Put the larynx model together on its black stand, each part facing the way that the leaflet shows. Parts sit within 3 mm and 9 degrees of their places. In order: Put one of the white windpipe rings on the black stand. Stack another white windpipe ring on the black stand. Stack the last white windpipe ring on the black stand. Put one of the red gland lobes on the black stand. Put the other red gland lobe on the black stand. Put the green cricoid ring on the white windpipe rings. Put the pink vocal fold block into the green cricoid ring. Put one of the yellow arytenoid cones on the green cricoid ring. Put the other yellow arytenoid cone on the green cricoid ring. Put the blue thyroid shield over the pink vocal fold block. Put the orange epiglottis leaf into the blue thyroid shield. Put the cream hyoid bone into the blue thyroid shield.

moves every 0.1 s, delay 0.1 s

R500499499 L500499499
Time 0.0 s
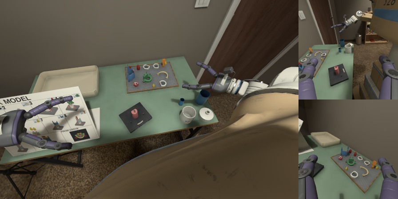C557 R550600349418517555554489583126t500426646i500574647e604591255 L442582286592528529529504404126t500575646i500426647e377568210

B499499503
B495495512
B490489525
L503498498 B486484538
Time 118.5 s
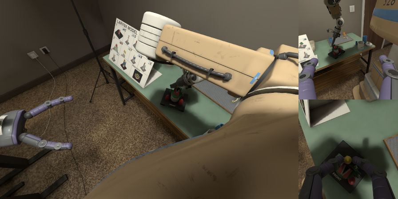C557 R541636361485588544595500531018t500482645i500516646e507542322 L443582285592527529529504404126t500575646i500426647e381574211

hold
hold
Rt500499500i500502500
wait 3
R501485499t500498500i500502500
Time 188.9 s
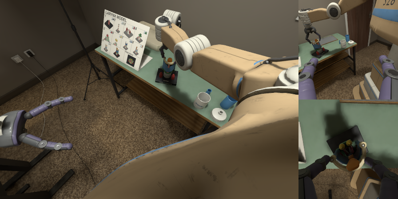C557 R532624403511599511576499435072t500453646i500542647e536563335 L443582285592528529529504404126t500575646i500426647e382575212

R501498498t500512499i500483498
R501497498t500504500i500494500
Rt500499500i500501500
R501494498t500497500i500503500
R501483497501500500500t500495500i500505500
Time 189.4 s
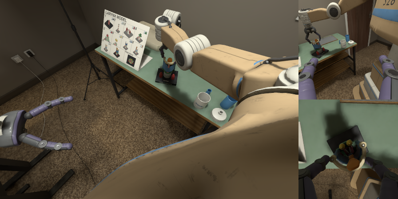C557 R532624403511599511576499435075t500452646i500544647e536563335 L443582285592527529529504404126t500575646i500426647e382575212

R498472496502500500500t500485500i500517500
R487470491504500497500t500489500i500515500
R474474486507500494500t500494500i500510500
R463481481510500492500e477499490
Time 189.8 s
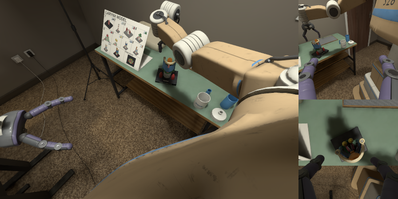C557 R528614402513598516576500435102t500440646i500558647e535561336 L443582285592528529529504404126t500575646i500426647e381575211

R459486479511500490500t500501500e477503488
R458490478511501490500e480506487
R459491479511500490500e478503486
R466491481509500492500e476500484
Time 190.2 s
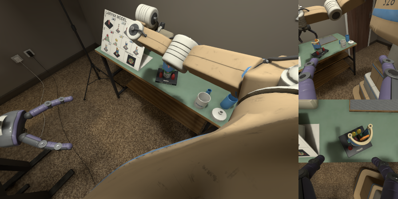C557 R511609395526591531576501435102t500441646i500559647e527562332 L443582285592527529529504404126t500575646i500426647e382575212

R474492485507500494500e478498486
R487495491504500497500e486499490
Re495500496
R503498498500500500500
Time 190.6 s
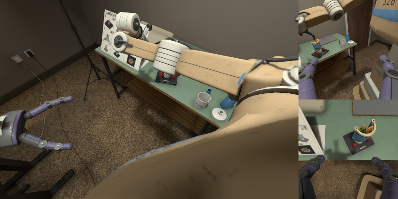C557 R502607391533586539576501435102t500441646i500559647e519561326 L443582285592527529529504404126t500575646i500426647e382575212

hold
hold
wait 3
R504498498
hold
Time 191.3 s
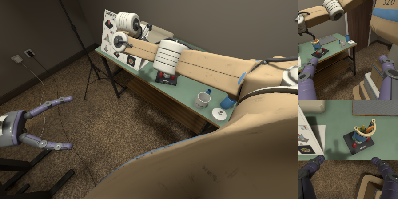C557 R502607391533586539576500435102t500441646i500559647e518561326 L443582285592527529529504404126t500575646i500426647e382575212

hold
hold
hold
hold
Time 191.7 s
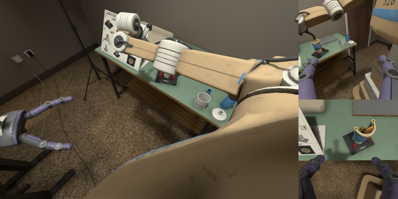C557 R502607391533586539576500435102t500441646i500559647e519561326 L443582285592527529529504404126t500575646i500426647e382575212

hold
hold
hold
hold
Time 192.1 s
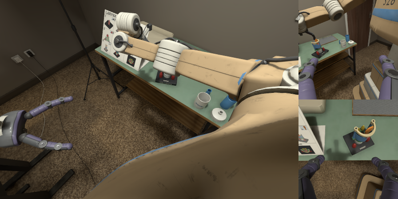C557 R502607391533586539576500435102t500441646i500559647e519561326 L443582285592527529529504404126t500575646i500426647e382575212

done
